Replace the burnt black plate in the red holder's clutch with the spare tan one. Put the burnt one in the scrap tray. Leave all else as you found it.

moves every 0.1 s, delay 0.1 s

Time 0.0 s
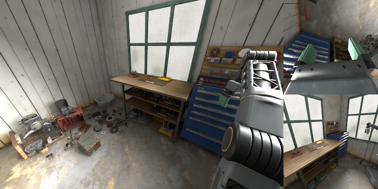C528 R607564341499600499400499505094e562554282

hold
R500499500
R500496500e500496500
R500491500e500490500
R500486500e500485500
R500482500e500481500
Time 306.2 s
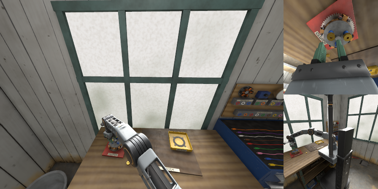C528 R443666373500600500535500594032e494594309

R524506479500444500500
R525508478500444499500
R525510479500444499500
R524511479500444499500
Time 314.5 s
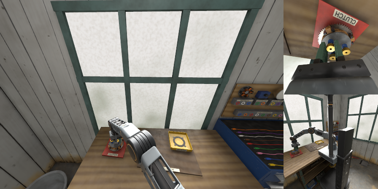C528 R451673375500600500402500479022e497592311

R500502499499559501500
R500502499500558501500
R500502499500558501500
R500502499500559501500
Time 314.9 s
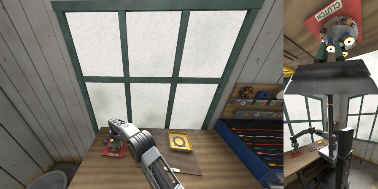C528 R451673375500600500413500550022e497592311

R500502499500559501500
R500502499500559501500
R500502499500559501500
R500502499500559501500
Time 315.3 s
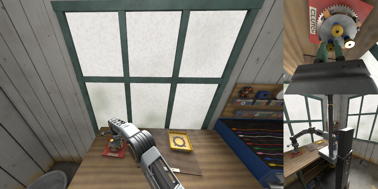C528 R451673375501600500479500598022e497593311

R500502499500556501500
R500502499500547501500
R500502499500535501500
R500502499500520501500
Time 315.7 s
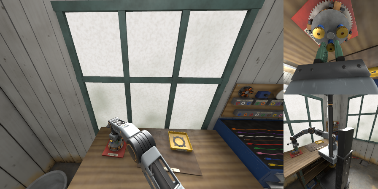C528 R451673375500600500553500585022e497592311

R500502499500508500500
hold
hold
R500502499499500500510
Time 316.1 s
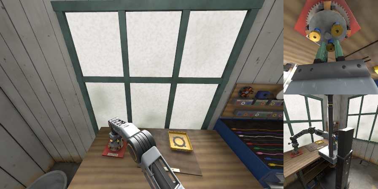C528 R451673375500600500567500574022e497592311

hold
hold
hold
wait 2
R500500500500498500500
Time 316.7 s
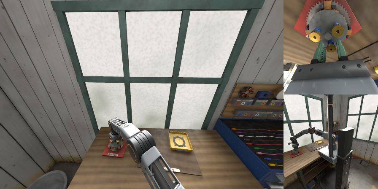C528 R451674374500600500567500574032e498592311

R500500500500487500500
R500500500500472500500
R500499500501458500500
R500499500501448500500
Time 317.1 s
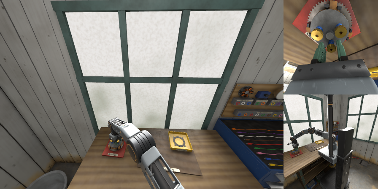C528 R451674374500600500551500586032e497593311

R500500500500443499500
R500500500500442499500
R500500500500442500500
R501499500500442500500
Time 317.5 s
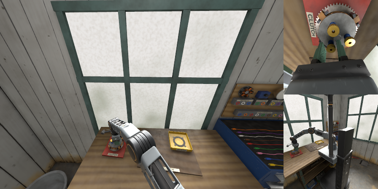C528 R451674374500600500476500597032e497593311

R501499501500442500500
R500500500500442499500
R500500500500442499500
R500500500500442500500
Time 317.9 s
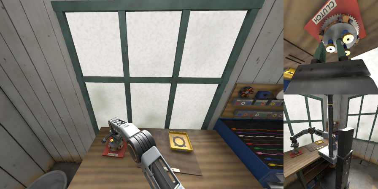C528 R451673375500600500412500547032e497593311

R500499500500443500500
R500499500500443500500
R500499500500442499500
R501500500500442500500
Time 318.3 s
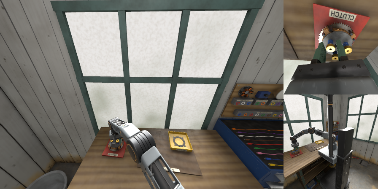C528 R450673375500600500406500466032e497593311

R500500500500442500500
R500500500501442500500
R500500500501442500500
R500499500500442499500
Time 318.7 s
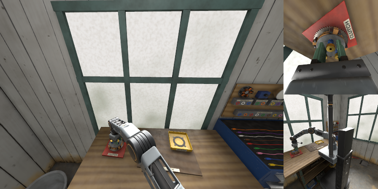C528 R451673375500600500462500408032e497592311

R500499500500442499500
R500500500500442500500
R500500500500442500500
R501499500501442500500
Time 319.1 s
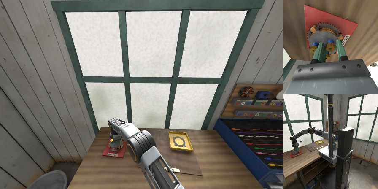C528 R451673375500600500543500410032e497592311

R500499500501442500500
R500499500500442499500
R500500500500442499500
R500500500500444500500
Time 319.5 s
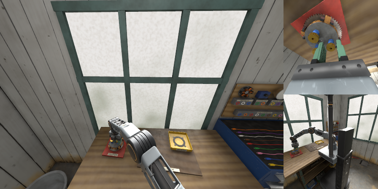C528 R451673375500600500598500482032e497592311

R500499500500454500500
R500500500500466500500
R500500500500481500500
R500500500500493500500
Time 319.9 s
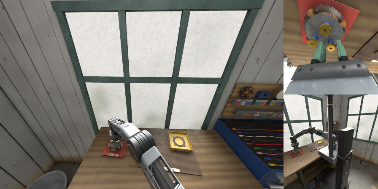C528 R450673375500600500593500537032e497592311

hold
hold
R500500500500500500468
hold
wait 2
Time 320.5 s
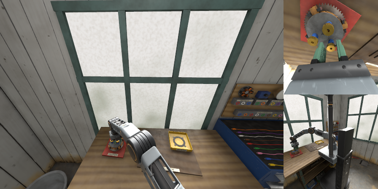C528 R450673375500600500590500543032e497592311

hold
hold
R500500500500502500500
R500500500500514500500
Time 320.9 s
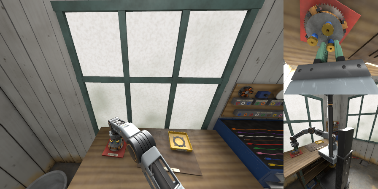C528 R451673375500600500590500543022e497592311

R500500500500528500500
R500500500500542501500
R500500499500552501500
R500500499500557501500
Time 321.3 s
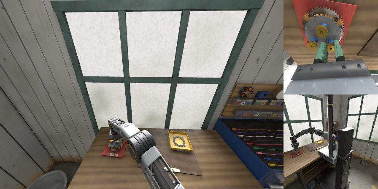C528 R451673375500600500600500499022e497592311

R500500499500558501500
R500500499500558501500
R500500499500558501500
R500500500500558501500
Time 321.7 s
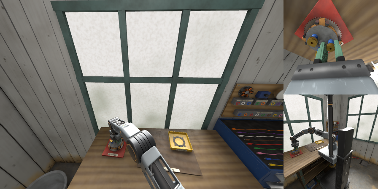C528 R451673375501600500574500432022e497592311

R500500500500558501500
R500500500500558501500
R499500500500558501500
R499500500500558501500
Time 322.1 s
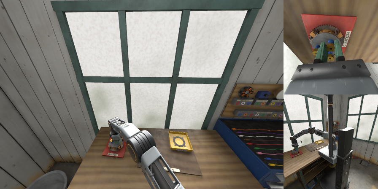C528 R451673375501600500499500400022e497592311

R499500500500558501500
R499500500500558501500
R500500500500558501500
R500500500500558501500
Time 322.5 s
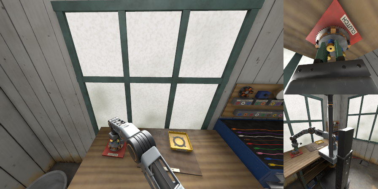C528 R451673375501600500425500434022e497593311

R500500500500558501500
R500500500500558501500
R500500500500558501500
R500500500500557501500
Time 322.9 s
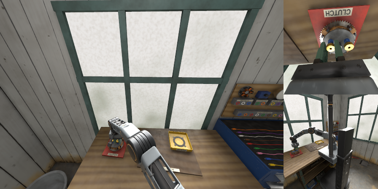C528 R451673375501600500401501511022e497593311

R500500500500558501500
R500500500500558501500
R500500500501558501500
R500500500501558501500
